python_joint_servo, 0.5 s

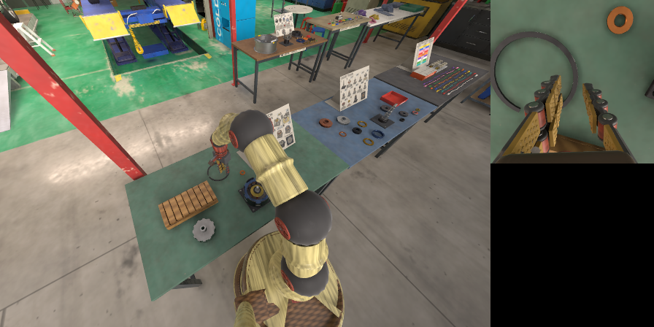R joints -13 25 39 76 0 40 64, 630 143 73, 0 0 -100, -77 -64 0, 28. Torso joints 307. Base. Camera 51 173 928, 56 -16 -81, -27 -96 0
arm.servo_j([-0.233, 0.428, 0.686, 1.324, 0.002, 0.700, 1.108])
arm.gripper.move(0.028)
torso.move(0.307)
base.move(0.000, 0.000, 0.000)

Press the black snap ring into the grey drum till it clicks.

arm.servo_j([-0.296, 0.458, 0.699, 1.318, -0.010, 0.664, 1.739])
arm.gripper.move(0.026)
